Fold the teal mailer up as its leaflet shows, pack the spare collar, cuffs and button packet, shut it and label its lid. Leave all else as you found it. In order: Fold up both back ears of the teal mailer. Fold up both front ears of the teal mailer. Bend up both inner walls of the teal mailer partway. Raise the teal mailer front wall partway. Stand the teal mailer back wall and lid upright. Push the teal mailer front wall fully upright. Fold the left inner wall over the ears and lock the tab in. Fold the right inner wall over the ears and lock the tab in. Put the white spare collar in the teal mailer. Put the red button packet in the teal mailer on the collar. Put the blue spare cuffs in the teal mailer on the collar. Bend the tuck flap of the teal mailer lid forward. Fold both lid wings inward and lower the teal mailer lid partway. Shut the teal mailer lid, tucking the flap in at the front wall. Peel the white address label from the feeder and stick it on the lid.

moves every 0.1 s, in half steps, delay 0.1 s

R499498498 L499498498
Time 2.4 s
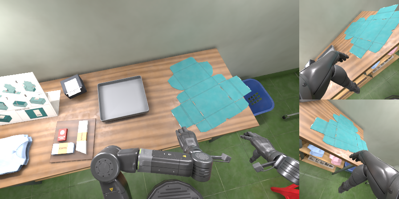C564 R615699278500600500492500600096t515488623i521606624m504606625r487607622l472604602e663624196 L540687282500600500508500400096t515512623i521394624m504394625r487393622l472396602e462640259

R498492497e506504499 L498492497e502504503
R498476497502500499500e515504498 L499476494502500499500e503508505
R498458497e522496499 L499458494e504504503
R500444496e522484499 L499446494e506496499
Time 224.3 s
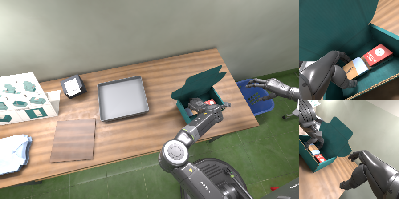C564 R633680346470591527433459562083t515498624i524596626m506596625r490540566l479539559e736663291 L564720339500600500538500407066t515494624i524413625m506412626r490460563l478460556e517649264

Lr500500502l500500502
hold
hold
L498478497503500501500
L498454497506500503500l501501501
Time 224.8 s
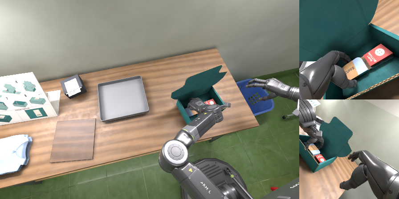C564 R633680346470591527433459562083t515498624i524596626m506596625r490540566l479539559e736663291 L564719339500600500538500407066t515494624i524413625m506412626r490459566l478460559e517649264

L501432493512500505500
L503424489517500506500
L506414483524500510500e488460491
L510410474529500511500e487458489
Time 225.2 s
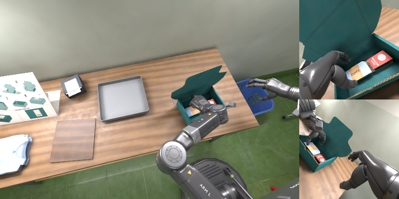C564 R633680346470591527433459562083t515498624i524596626m506596625r490540566l479539559e736663291 L565705337495599512538513408066t515494624i524413625m506412626r490460566l479461560e514643262

L517414453533500514500e490462490
L520426443532500512500e493474492
L515454457521500509500
L505482481
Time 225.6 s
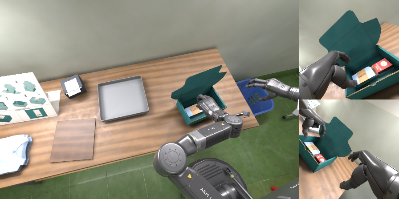C564 R633680345470591527433459562083t515498624i524596626m506596625r490540566l479539559e736663291 L568690329487594531536534413066t515494624i524413625m506412626r490460566l479461560e512637260

hold
hold
hold
hold
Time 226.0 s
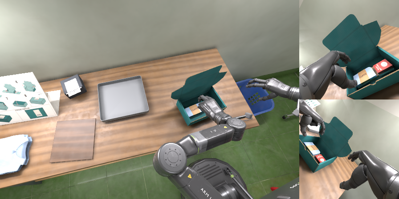C564 R633680346470591527433459562083t515498624i524596626m506596625r490540566l479539559e736663291 L568690329487594531536534413066t515494624i524413625m506412626r490460566l479461560e512637260

hold
L501498497e496532497
Le494564494
Le494584490
Le498584488
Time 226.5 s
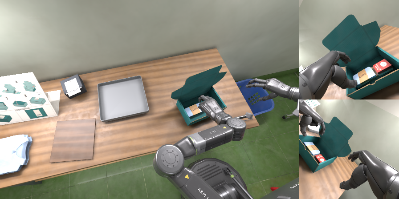C564 R633680346470591528433459562083t515498624i524596626m506596625r490540566l479539559e736663291 L569690329487594531535534413066t515494624i524413625m506412626r490460566l479461560e511646259

Le505584488
Le509582488
Le514582488
Le520580486
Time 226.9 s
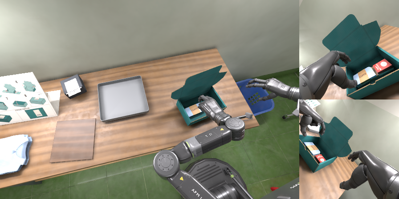C564 R633680346470591527433459562083t515498624i524596626m506596625r490540566l479539559e736663291 L568690329487594531536534413066t515494624i524413625m506412626r490460566l479461560e513663257

Le524578486
Le519556489
hold
hold
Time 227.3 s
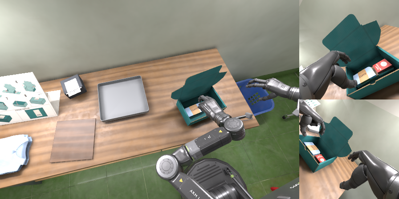C564 R633680346470591527433459562083t515498624i524596626m506596625r490540566l479539559e736663291 L568690329487594531536534413066t515494624i524413625m506412626r490460566l479461560e516674255

hold
R473482497503506501500t500505500i500496500m500495500 L491500496498514501500t500495500i500505500m500505500
R450464496506512503500t500511500i500491500m500489500 L484500493495530503500t500489500i500511500m500511500
R433452494507516505500t500512500i500490499m500488500 L476502490490540503500t500488500i500512500m500512500
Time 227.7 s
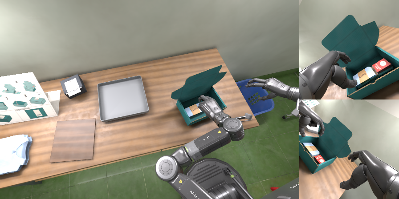C564 R629677346470590530436457564074t515502624i524592626m506591625r490540566l479539559e731668295 L567690329489594531527533409057t515490624i524418625m506417626r490460566l479461560e513673251

R433452494507518505500t500512500i500490500m500488500 L478502489490542503500t500489500i500512500m500512500
R434452493506518503500t500511500i500489500m500488500 L481502490490542503500t500491500i500505500m500506500
R435452495506516503500t500511500i500487500m500488500 L483502491490540503500t500498500i500505500m500505500
R435452495507516505500t500510500i500488500m500490500 L482502492490540503500t500497500
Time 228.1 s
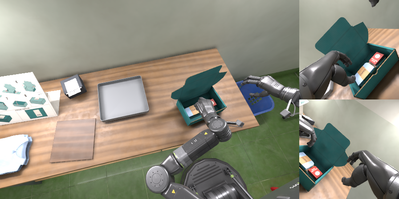C564 R616668345471588538445453569045t515516624i524578626m506576625r490540566l479539559e712676307 L564691327494596526499526404035t515478624i524428625m506428626r490460566l479461560e505669243

R435454495507516505500t500507500i500494500m500495500 L482502492490540503500m500503499
R437454494507518505500t500502500i500496500m500497500 L482502492490540503500t500493498i500504499m500505498r500500498l500499498
R435454495506518503500t500499500m500499500 L482502492490540503500t500499500i500501500m500501500r500500501l500499500e475466475
R435454495506516503500t500504499i499496499m500497499r500500499l500500499 L483502491490542503500i500499500m500499500r500500501e479470480
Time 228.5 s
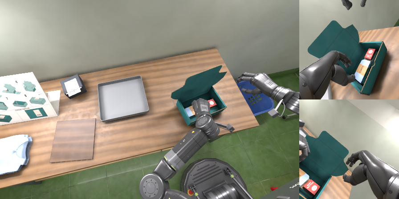C564 R603659345473585545455448573033t515522624i524570625m506570625r490540566l479539559e691676316 L560692326498598520472519406027t515474624i524432625m506432624r490460565l479461559e499664237

R435454495506516503500t500502500i499500500m500500501r499500500l501500500 L482502492490542503500l500500501
R438456496507516505500t500504500i500499500m500499500r500500499 L483502491490540503500i500499500
R438456500507516505500t500499500i500501500m500501500r500500501l500500501 L483502491490540503500
R440464511505512502500t500499500 L483504491490540503500
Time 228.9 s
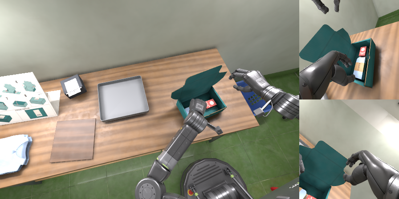C564 R590651345476583551465444575029t515525624i524569625m506569625r490540566l479539559e671671320 L557693324501599514447512416032t515477624i524430625m506430625r490460566l478461560e497660235

R442472524503510501500i500501500m500501500e438468508 L484504493490542503500
R449484536500506500500 L485504494490542503500
R458490544497502499500 L485506494490542506500
R460496548495500498500 L485510494490542506500
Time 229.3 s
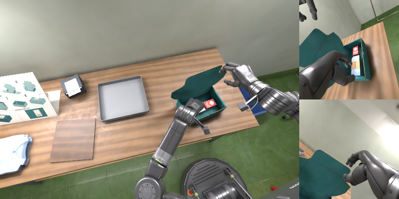C564 R579647351479583552468444576031t515524624i524570625m506570625r490540566l478539560e661666321 L553695322502600506425506434032t515477624i524430625m506430625r490460566l478461560e498659237

R461496549496500500500 L485512497490540506500
R460498548496500500500 L483530507490532506500
R464498546497498499500 L486544515491526508500
R477496529497498499500 L491538512494516506500
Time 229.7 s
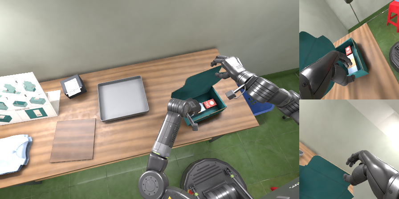C564 R572647360480585549468447578031t515524624i524570625m506570625r490540566l478539560e656664321 L550699323499600500413499451032t515477624i524430625m506430625r490460566l478461560e500659241

R492498511
hold
hold
hold
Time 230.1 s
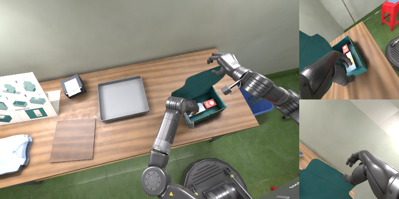C564 R570647362480585549467447578031t515524624i524570625m506570625r490540566l478539560e654662321 L549703324498600498410497456032t515477624i524430625m506430625r490460566l478461560e503661244

hold
L503498501
R507498501 L505498502
hold
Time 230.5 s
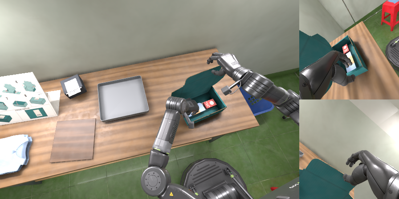C564 R570647362480585549467447578031t515524624i524570625m506570625r490540566l478539560e654663321 L549703324498600498410497456032t515477624i524430625m506430625r490460566l478461560e503661245

hold
hold
R502516503t500502500i500498500m500498500 L502522499t500498500i500502500m500501500
R501536506t500504500r500500499l500500499e512518498 L503546501t500495499r500500499
R501548506t501513497i499494499m500494498r500500497l501500498e514524497 L504562500t501486497i499506499m500505499r500500497l501500498
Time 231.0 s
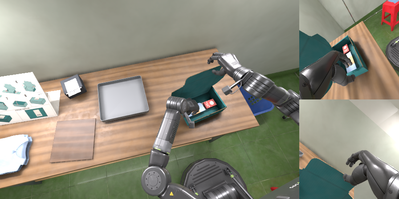C564 R570649363480585549467447578029t515524624i524569625m506569625r490540566l478539560e655664321 L549705324497600498410497456030t515476624i524431625m506431625r490460566l478461560e503663245

R500542504t500503500i500496500m500496500r500500499l501500500e513522495 L504556500t500496500i500504500m500504500r500501500l501500500
R501538502t500505499i500497500m500497500l501500500 L503546498t500499500i500501500m500501500r500500501
R502532499t501512496i500493498m500494498r500501498l500500498 L502536499t501492498i500505499m500505499r500500499l500500499
R503520498t500499500i500499500m500499500r500500501l500500501 L502522499501500502500t500501500i500501500m500501500r500499500l500501500
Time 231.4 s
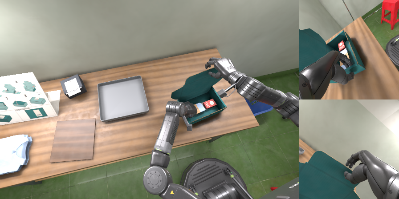C564 R570658364480585549467447578018t516532623i523564625m506565625r490540565l479539559e657669320 L549716325497600498410497456020t515469624i524435625m506434625r490460566l479461559e505667244

R503506498t500507498i499496499m500496499r500500499l500500499 L501510497t501491498i499505499m500505499r500500499l500500499
Rt499491503i500504501m500503502r500500502l500500502 Lt502483494i499508498m499507497r500500498l500500498
Rt499495502i501501501m500500501 Lt499505501i500500501m500501501r500500503l500500501
Rt499498502i501499501m500498501 Li501501501m500501502
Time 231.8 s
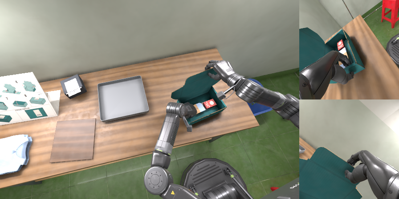C564 R570660364480585549467447578013t515534623i523562624m506562624r490540565l479539559e658670319 L549717325496600499410497456009t516466623i523442624m506441623r490459562l479461557e505667244

Li501500502m501500503r500501504
Rt500504500i500495500m500496500 Lt500503501i500504501m500503501
Rt500504500i500495500m500496500 Li500505500m500505500
Rt500504500i500495500m500496500 Li500506500m500506500
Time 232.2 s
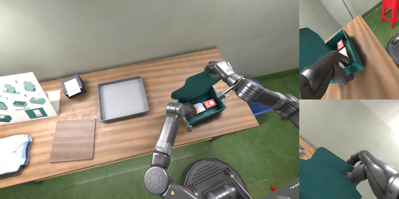C564 R570660364480585549467447578010t515535624i524559625m506559625r490540566l479539560e658670319 L550717325497600500410497456015t515472624i524442626m506441626r490460563l478461559e505667244

Ri500495500m500496500 Li500507500m500506500
Rt500503500i500498500m500495500 Lt500496499i500502499m500501499
Rt500499500i499500500m500495500 Lt501487497i498505497m499504497r500500501l501500499
Rt500501500i499498499m500499500 Lt502478493i497509495m499509494r500499499l501500497
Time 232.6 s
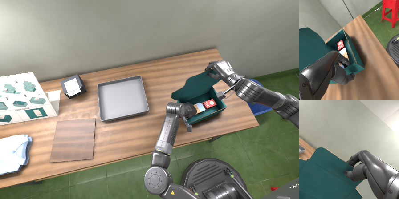C564 R570660364480585549467447578004t515536625i524556626m506554625r490540566l479539560e658670319 L550717325497600500410497455010t515470624i524446626m506445626r490460563l478461559e505667244

Rt501511496i498493497m499497497r500500499l500500499 Lt503474490i497513494m499512493r500499497
Rt502522492i498488496m499492495r500500497l500500497
Rt503528487i497486495m499488493l501500497 Lt503475490m499512494r500499497l501499497
Rr500500497 Li497512495
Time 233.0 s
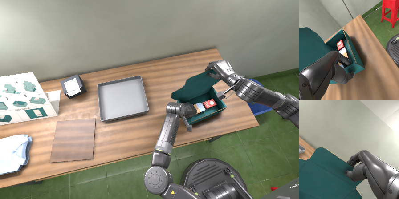C564 R570660364480585548467448579000t515539624i523554625m506553625r490540564l478539558e658670319 L550718325497600499410497456004t515466623i524448625m506446624r490458560l479461556e505667244

Rt503526488r500500497l501501498 Lr500499497
Rl501500498 Ll500500498
Rr500500497l500500498
Rr500500497l500500498 Li496513494r499499498l500500498
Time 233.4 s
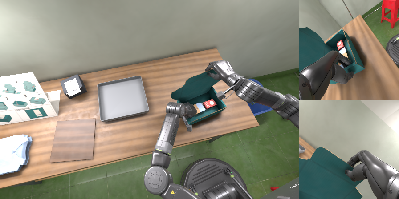C564 R570660364480585548467448579000t515539624i522553625m507553624r490540561l479540555e658670319 L550717325497600499410497456004t515466623i524448625m505446624r490457558l479460553e505667244

hold
Rr500501497l500501498
R502496499 Lr500500499l500499499
R502494499
Rm499488494r499501499l500501498
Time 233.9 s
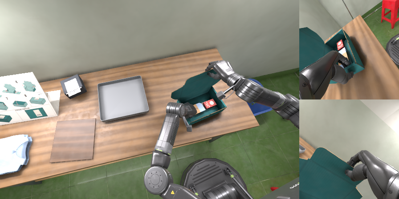C564 R570660364480585548467448579000t515539624i522553625m507553624r490541557l479541552e658669319 L550718325497600499410497456004t514466623i522447625m505446624r490457556l478459551e505667244

hold
hold
R502496499t502526488m496489493r500502499
R504496491
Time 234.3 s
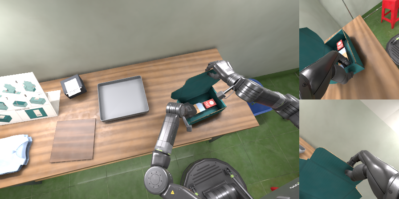C564 R570660364480585548467448579000t515539624i522553625m509552625r490542556l478542551e658669319 L550717325497600499410497456004t514466623i522447625m505446624r490457556l478459551e505667244

R511498478
R516498468
R519500464
R516502463505500502500
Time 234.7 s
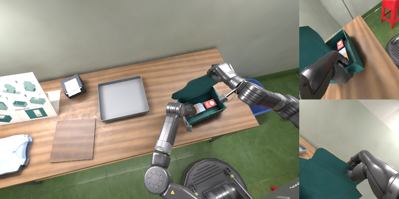C564 R572660359480585549467447578000t514539624i522552625m503552624r490543556l478542551e659671319 L550717325497600499410497456004t514466623i522447625m505446624r490457556l478459551e505667244

R513506465512500505500
R512512468518502508500
R512516473526502510500e530530492
R511520475532500512500
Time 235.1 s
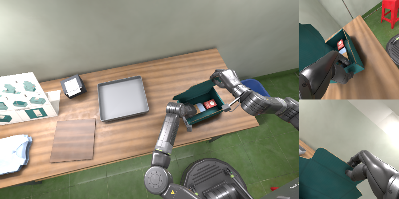C564 R574661353476577558471437572000t514540623i522552625m503553624r490543556l478542551e663676318 L550718325497600499410497456004t514466623i522447625m505446624r490457556l478459551e505667244

R510522481535500513500
R509524483536500514500t502525489i499489495 Lt503476490m500512494l500499500
R508526486538500515500
R507528487538500515500e532534480
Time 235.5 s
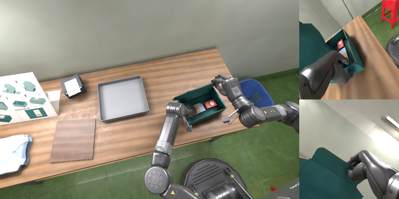C564 R576663350468558575478418553000t514541623i524554625m503554624r490543556l478542551e670683314 L550717325497600499410497456004t514466623i522447625m505446624r490457556l478458551e505668244

R505528488537500513500
R504530491537500513500t502522490i497487495m503486493
R504532491538500515500
R504536491535500513500
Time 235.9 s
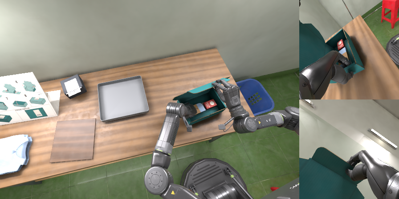C564 R577666347464533587488406531000t514542623i524555626m510554625r490543556l478542551e675689310 L550718325497600499410497456004t514466623i522447625m505446624r490457556l478458551e505668244

R505540488529500511500e511522482
R503546489519500505500t500510496i498493497m497492496e508516486
R502554492t500499500i499500500m500499500e506516485
R501554497502500499500t500499500i500501500m500501500e504516486
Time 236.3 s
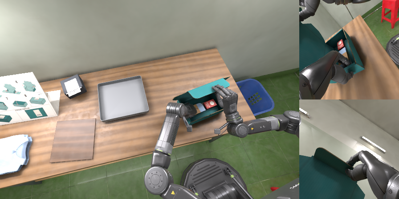C564 R578672345462517591494401516000t515541623i524555626m509555625r490543556l478542551e677693307 L550717325497600499410497456004t514466623i522447625m505446624r490457556l478458551e505668244

R500554500t500499500i500502500m501502500e501516486
R497552504i500499499m500499499e499514489
R495550507t500499500i500499499m500498499e495510491
R493542508t500493500i499504499m499503498r500499502l500499501
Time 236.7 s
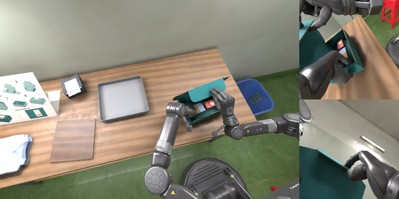C564 R578680345462516591495401515010t515537624i525561627m511563627r490543556l478542551e677695305 L550717325497600499410497456004t514466623i522447625m505446624r490457556l478458551e505668244

Rt500488500i499507498m498505497r500498505l501498505
Rt501487499i499507497m495503496r500499504l500499504
Rt501493500i498505498r500498506l501498504
Rt500499501m497498499r500499505l500499504
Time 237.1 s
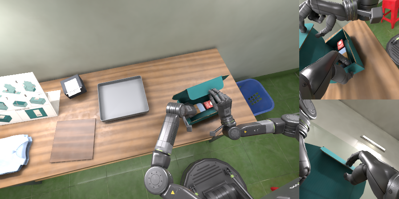C564 R577684346462517591494401515029t515525624i524569624m508570624r490542560l478540555e676696305 L550718325497600499410497456004t514466623i522447625m505446624r490457556l478458551e505668244

Rt500502501i498500500m497496499l501499504
R502502503i499498500
Ri500497501m498494500r500500502
Ri501497501m499494500l500500501
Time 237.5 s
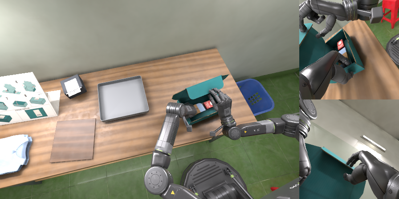C564 R577684346462517591494401516028t515526625i522569624m505570624r490541565l479539559e676696305 L550718325497600499410497456004t514466623i522447625m505446624r490457556l478458551e505668244

Ri501497501m499494500
R503490498t500497500i501501501m499498500
R507464492m501498499
R510446481497502499500i501502500m501499499
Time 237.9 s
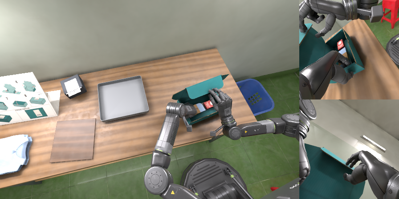C564 R578681345462517591493401516029t515524625i524569626m504568625r490541566l479539559e677695305 L550718325497600499410497456004t514466623i522447625m505446624r490457556l478458551e505668244

R514442472492500498500i500502500
R518452455485500494500i500501500m501500500e508496502
R525462435482500492500e506500499
R543474434482500492500i500499500m501501500 L498502497t501487496i500506497m500506497
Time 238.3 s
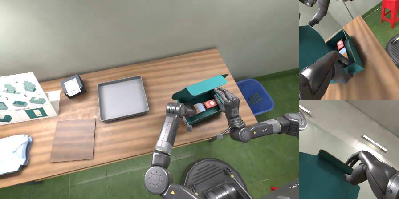C564 R581672337463526589490403524031t515524625i524571626m505568625r490541566l479539559e678695306 L550718325497600499410497456004t514466623i522447625m505446624r490457556l478458551e505667244

R567488453 L498496497t500499500i500501500m500501500
R566496479m501502501e559512478 L499494498t500501500i500499500m500499500
R539500492e536534459 Lt500502500i499499500m500499500
Re507552443 Li499498500m500498500
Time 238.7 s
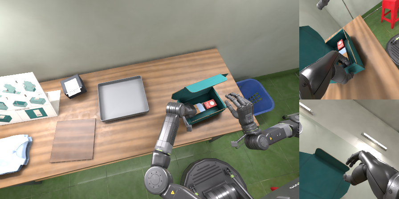C564 R592671331463531588488405529031t515524625i524570626m506570625r490541566l479539559e686696304 L549717325497600498410496456008t514468624i522446625m506445625r490457556l478458551e505667244

R500498496e494560432 L501496497t500502500i499497500m500497500
Re490560425 Lt500507500i500489500m500490500r500502504l501502502
R501498497e485556421 Lt501507501i501489500r500501504l500501503
Re482552419 Lt501504500i502491500r500502507l501502506
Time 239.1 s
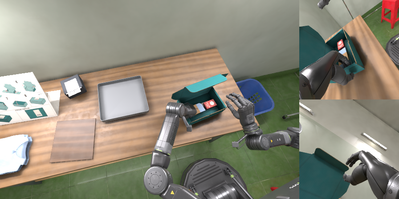C564 R592670330463531588488405529031t515524625i524570626m507570626r490541566l479539559e686709287 L549717325497600499411496455022t514474624i522437625m506436625r490458558l478460553e505667244

Re478548416 Lt501500500m501497500r500500504
Re472542415 Lt500498500r500500504l500500503
Re466538411 Lr500500502l500500502
Re462532409 Lr500500502
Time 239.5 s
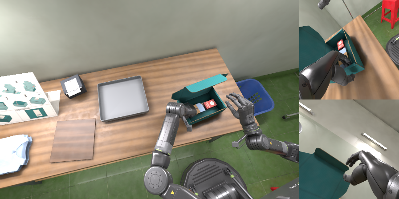C564 R592671330463531588488405529031t515524625i524570626m507570626r490541566l479539559e681718270 L549717325497600499411497456025t515473624i523433625m507433625r490459563l478460558e505667244

R505500502500498500500e470524418 L501490497t500503500i500497500m500497500r500500502
R517502506497486504500e516506463 L501462497r500501503l501500501e492476502
R530506513497474506500e567490508 L500430496499498498500r500501502
R538506515497466506500e598478534 L492414491497492490500
